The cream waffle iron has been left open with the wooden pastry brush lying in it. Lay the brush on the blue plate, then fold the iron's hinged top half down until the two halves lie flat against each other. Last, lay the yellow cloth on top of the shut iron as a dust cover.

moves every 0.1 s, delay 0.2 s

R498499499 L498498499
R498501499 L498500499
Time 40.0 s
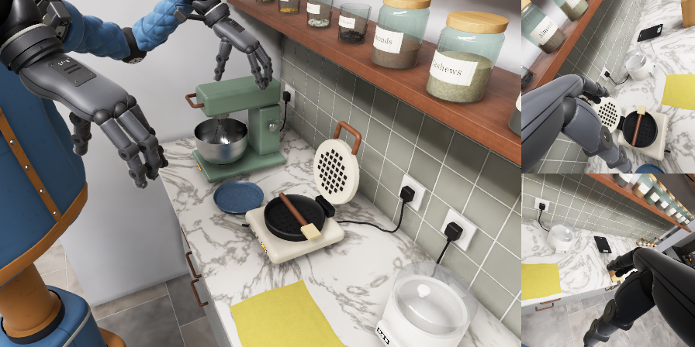C537 R453568349500600500594500466096t517487622i529606624m506607625r482607621e418518280 L489586459500600500406500534096t517513622i529394623m506393625r482393621e412579502

R498506499e500507500 L498506499e502511498
R498513499e500514500 L498513499e504521496
R498519499e500519500 L498518499e503526496
R499523499e501521500 L499523500e501527496
R498523499e501522500 L498523499e500526497
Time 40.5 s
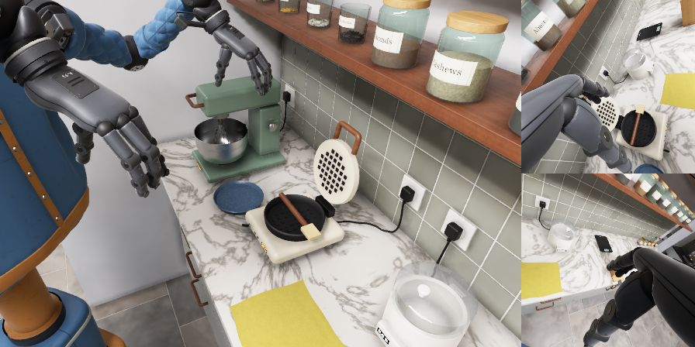C537 R453572349499600500594501466096t517487622i529606624m506607625r482607621e418521280 L489591459500600500406500534096t517513622i529394623m506393625r482393621e412584501

R498521499e501521500 L498521499e501524497
R498518499e500519500 L498517499e502521498
R498517499e500518500 L498516499e502520499
R498517499e500519501 L498517499e502520499
R498519499e501520501 L498519500e501522499
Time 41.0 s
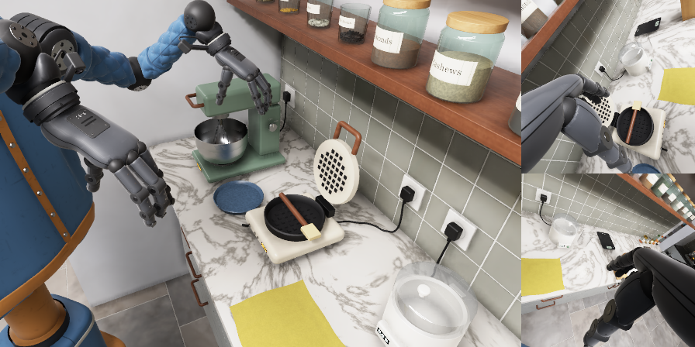C537 R453586349500600500594500466096t517487622i529606624m506607625r482607621e418535280 L489604459500600500406500534096t517513622i529394623m506393625r482393621e413600499

R498518500e500520501 L498518500e502521499
R498519500e500520501 L499519499e502523498
R498519499e501520500 L499519499e502523498
R498517499e500519500 L498516499e503521498
R498512499e499516500 L498510499e505517500
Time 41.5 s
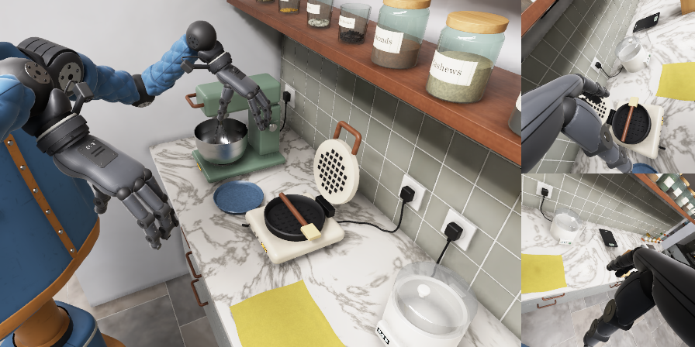C537 R453597349499600500594500466096t517487622i529606623m506607625r482607621e418546280 L489616459500600500406500534096t517513622i529394623m506393625r482393621e413613498

L498504499e504510500
hold
hold
hold
hold
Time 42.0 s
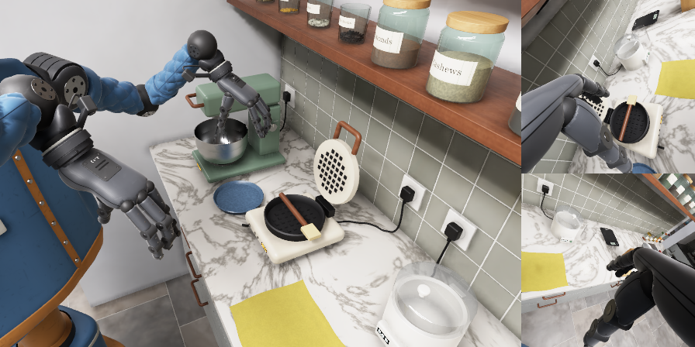C537 R453600349500600500594500466096t517487622i529606624m506607625r482607621e418549280 L489619459500600500406500534096t517513622i529394623m506393625r482393621e415618498

L506509498500494499500t500499501i500501501m500502500r500502500
L515520496500488497500t500493502i499507501m500507500r501507500
L522531495500483496500t500489501i499511501m500512500r501512500
L528538494499479496500t500486501i499514500m500512500r501512500
L532543493499476495500t500488500i499512500m500512500r501512500
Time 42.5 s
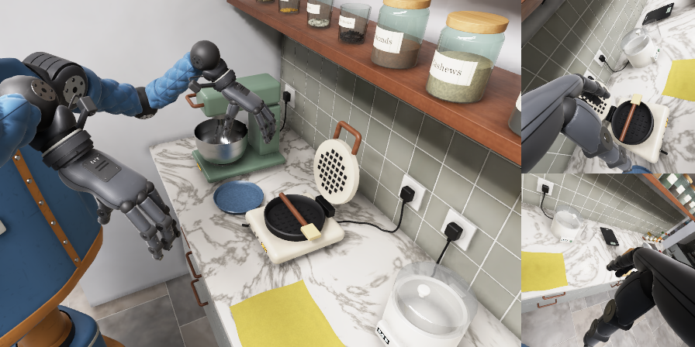C537 R453600349500600500594500466096t517487622i529606624m506607625r482607621e418549280 L494625458502600500403502522093t517509623i529400625m506398625r482398621e414619497

L533545493499475494500t500489500i499512500m500512500r501512500
L532546494499474494500t500488500i499512500m500512500r501512500
L531546494499475494500t500489500i500505500m500511500r501510500
L529548495500480495500t500496500i500505500m500505500r500505500
L526550498500485497500t500498500m500503500r500503500
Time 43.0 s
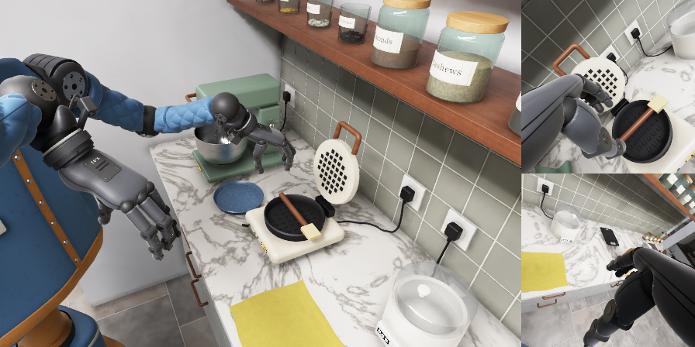C537 R453600349500600500594500466096t517487622i529606624m506607625r482607621e418549280 L515653454512599501405511472050t517487624i527420625m506420625r484420621e420633483

L522549500500491498500i500502500
L518545501t500491499i500505499m500504499
L512536502t500499500i500501500m500501500
L507525503i500499500
L502513501t500503500
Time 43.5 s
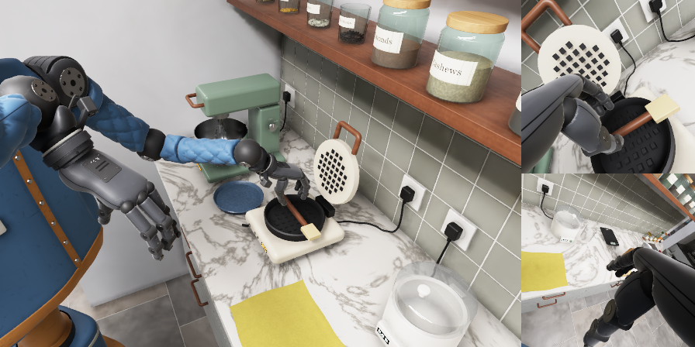C537 R453600349500600500594500466096t517487622i529606624m506607625r482607621e418549280 L527678454514599503410514458040t517481623i526425624m506424624r485422621e423640470

hold
hold
L499498500
hold
L500503500t500495500i500505500m500505500r500505500
L501510500
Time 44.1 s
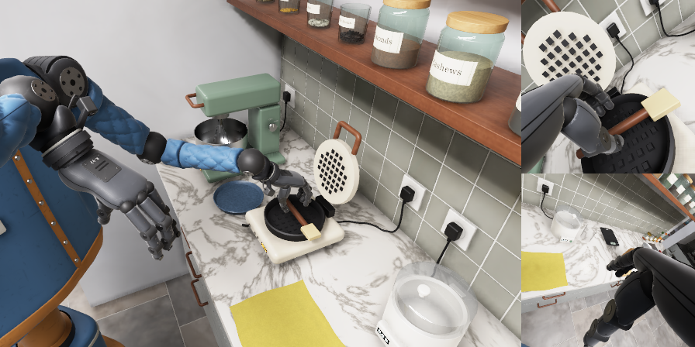C537 R453600349500600500594500466096t517487622i529606623m506607625r482607621e418549280 L528682455514599503410514458044t517484623i526423624m506423625r485422621e424641469

L502516499t500495500m500505500r500505500
L502517499t500496500i500504500m500505500r500505500
L501514499t500496500i500504500m500505500r500505500
L500510500i500504500m500505500r500505500
L499506500t500496500i500504500m500505500r500505500
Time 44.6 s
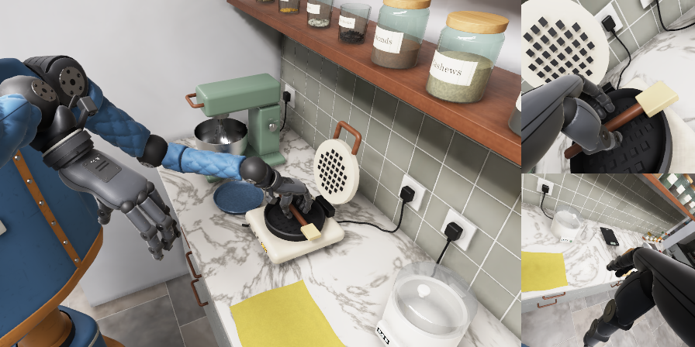C537 R453601349499600500594501466096t517487622i529606623m506607625r482607621e418549280 L529690455514599503410514458030t517477623i526430624m506432625r485431621e424642466

Lt500496500i500504500m500505500r500505500
Lt500496500i500504500m500505500r500505500
Lt500496500i500504500m500505500r500505500
Lt500496500i500504500m500505500r500505500
Lt500496500i500504500r500504500
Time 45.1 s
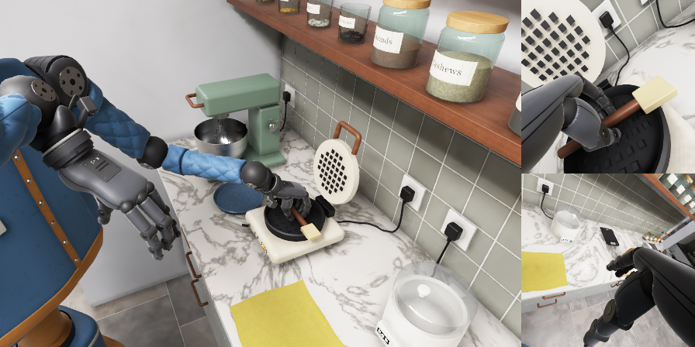C537 R453600349500600500594500466096t517487622i529606624m506607625r482607621e418549280 L529692455514599503410514458019t517472624i525435624m506438625r486438621e424643466

Lt500501500i500504500m500501500
Lt500499499m500502499
Lt500491498i500503499m500504499r500502499
Lt501482495i500506498m500505498r500503499
Lt502477493i499509496m500506497r500503499
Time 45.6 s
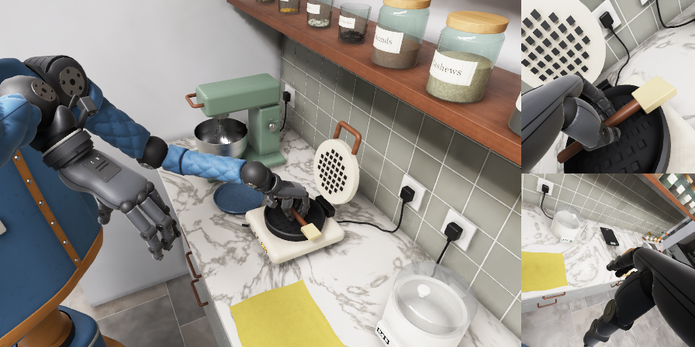C537 R453601349500600500594500466096t517487622i529606624m506607625r482607621e418549280 L529692455514599503410514458013t517471623i525441625m506442625r486442621e424643466

L498497499t502479493m500507497
L498496499t502479493i499511496m500508497r500503499
hold
hold
hold
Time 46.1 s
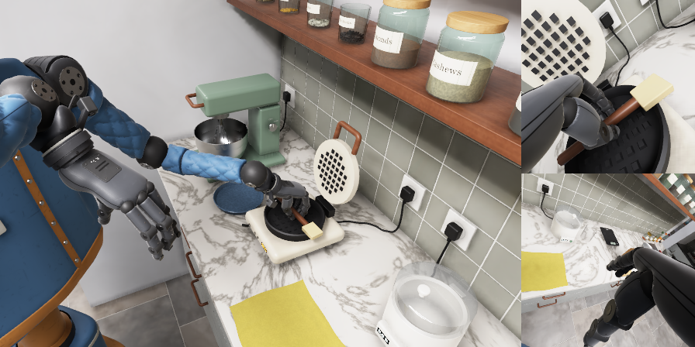C537 R453601349499600500594500466096t517487622i529606623m506607625r482607621e418549280 L529691455514599503410514458011t517468624i525441624m506442625r487443621e424643466

L497486501
L493473504
R498499499 L482469514500495499500
L471472525500489500500e481497520
L462483533500484500500e474499519
L457493538500482500500
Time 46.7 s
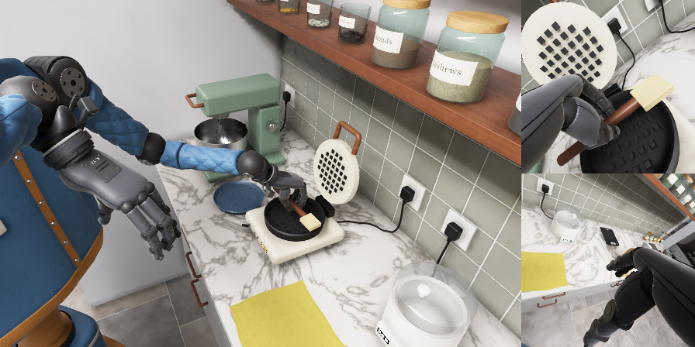C537 R453601349499600500594501466096t517487622i529606624m506607625r482607621e418549280 L526683458515599504412515456011t517469624i525441624m506442625r487443621e421642470

L454500540500480500500
L454502540500479500500
L455503540500479501500
L456505540500479501500e471501502
L458514538501479500500e473502498
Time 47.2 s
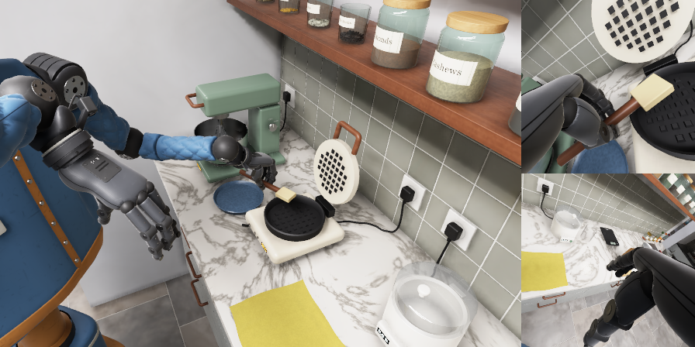C537 R453601349499600500594501466096t517487622i529606624m506607625r482607621e418550280 L503679479513599508432515428011t517469624i525441624m506442625r487443621e403642477

L462525533501480500500e478506492
L473535523500487500500e485507490
L485540512e492505491
L493534505
L497523501
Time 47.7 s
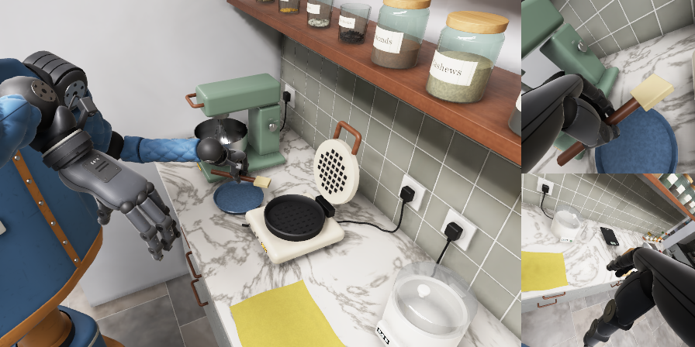C537 R453601349499600500594501466096t517487622i529606624m506607625r482607621e418550280 L484690498510599511460514409011t517469624i525441624m506442625r487443621e390645476

L498510499
hold
hold
hold
L500507499
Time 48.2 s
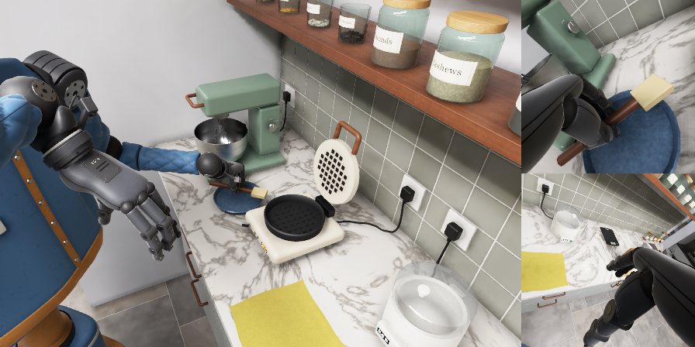C537 R453601349499600500594501466096t517487622i529606623m506607625r482607621e418550280 L482702500509599511460514409011t517469624i525441624m506442625r487443621e389646473

L500515499
L500513498
L499507499
hold
hold
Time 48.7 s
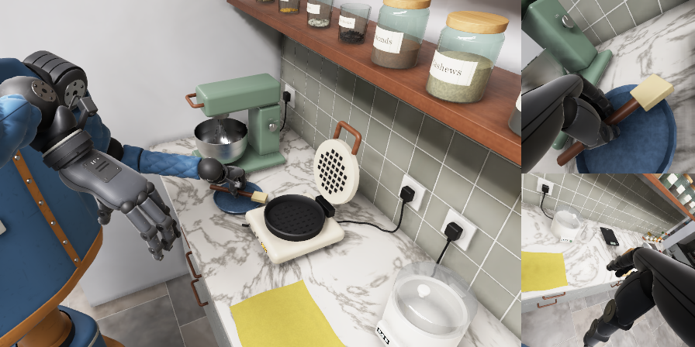C537 R453601349499600500594500466096t517487622i529606624m506607625r482607621e418550280 L482707499509599512460514409011t517469624i525441624m506442625r487443621e390647471

hold
Lt500489497i500505498m500504498r500501500
L499497499t499500500i500501500m500501500r500501500
Lt500501500i500499500m500499500r500499500
L499497500t500501500i500498500m500498500r500498500
L499497500t500501500i500497500m500497500r500497500
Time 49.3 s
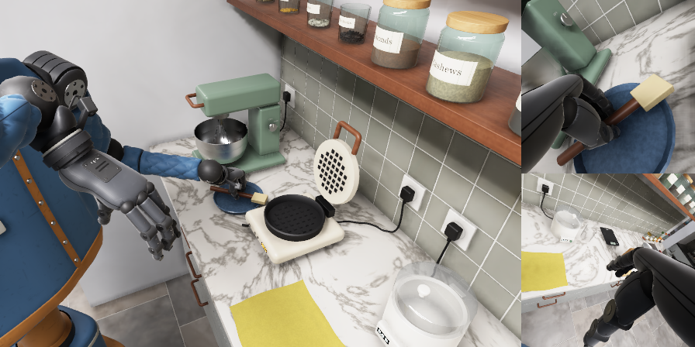C537 R453601349500600500594500466096t517487622i529606624m506607625r482607621e418550280 L482707499509599512460514409013t517470624i525440624m506442625r487443621e390647471

L499495499t500502500i500497500m500497500r500497500
L499489499t500507499i501492500m500490499r499492500
L499481499t500511499i501488500m500488499r499486500
L502468497t500508500i501491500m500489500e501495509
L507456494501501500500t500504500r499492500e505494511
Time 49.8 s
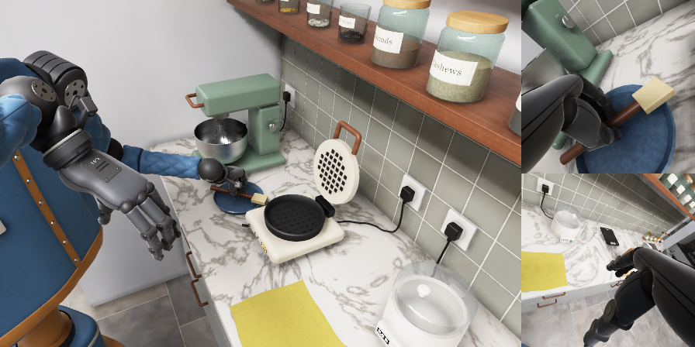C537 R453601349499600500594501466096t517487622i529606624m506607625r482607621e418550280 L482704499509599512460514409025t517475623i525433624m506434625r486436621e389647472

L514448489504505497500e508494511
L521446483506509494500i500499500e509494510
L527449479508512493500e514494508
L532452476508513492500e520495507
L534454475508513492500e523495506
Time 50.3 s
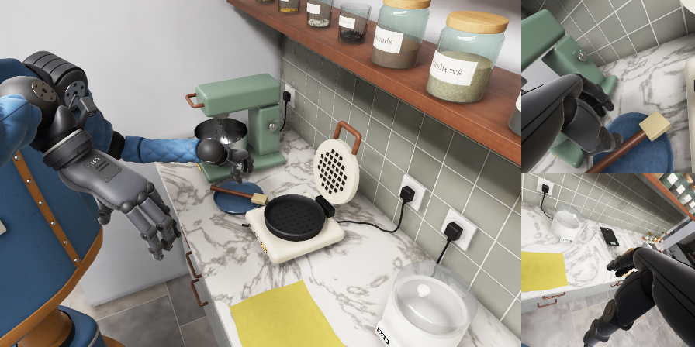C537 R453601349499600500594501466096t517487622i529606623m506607625r482607621e418550280 L489682495515598516455521413039t517481623i526426624m506426625r485425621e392644477

L534454475509513491500e525494505
L533454475509513491500e526492505
L533454475508513492500e527491505
L533454475508513491500e529490504
L533454475509513491500e529489504
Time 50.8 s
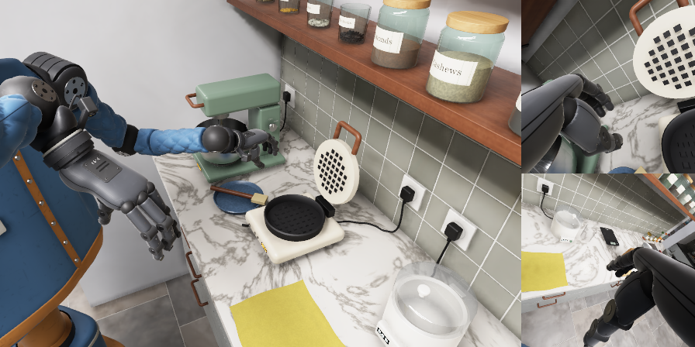C537 R453601349500600500594500466096t517487622i529606624m506607625r482607621e418550280 L510654480537589526439544434039t517481623i526425624m506426625r485425621e407639480

L533454476509513491500e529487503
L535455477508514491500
L539460482508514491500
L545466490508513492500
L549477501505508495500
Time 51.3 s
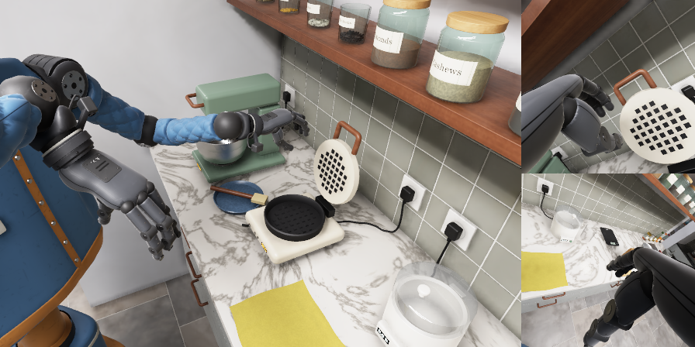C537 R453601349500600500594500466096t517487622i529606624m506607625r482607621e418549280 L531629467557577528434563459039t517481623i526425624m506426625r485425621e423632481

L549488511e534485489
L540496513500501499500e527488490
L527500512
L512501507
hold
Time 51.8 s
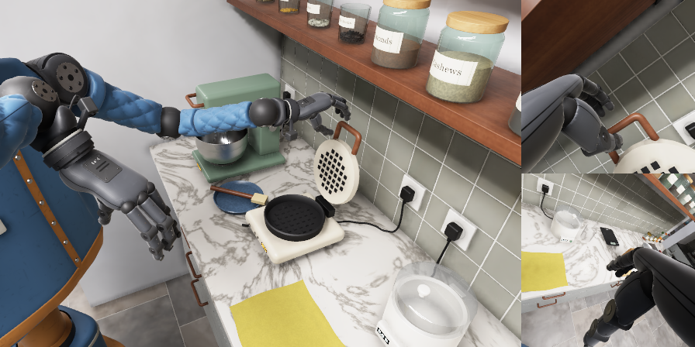C537 R454601349500600500594500466096t517487622i529606624m506607625r482607621e418550280 L555621469564572527435570470039t517481623i526425624m506426625r485425621e437626478

hold
hold
hold
hold
L503505501t500495500i500504500m500506499r500505500
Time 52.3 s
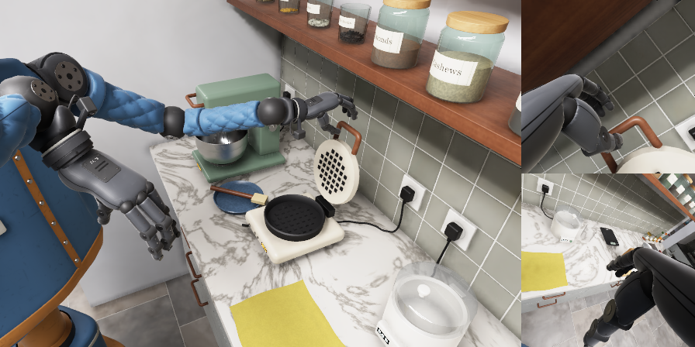C537 R453601349500600500594500466096t517487622i529606624m506607625r482607621e418550280 L558622471565572526435570470039t517481623i526425624m506426625r485425621e439625477

L508510504
L511512504i500504500m500505500r500505500
L510511504t500497500i500504500m500504500r500505500
L507508503t500497500i500504500m500504500r500505500
L503504502t500497500i500504500m500505500r500505500
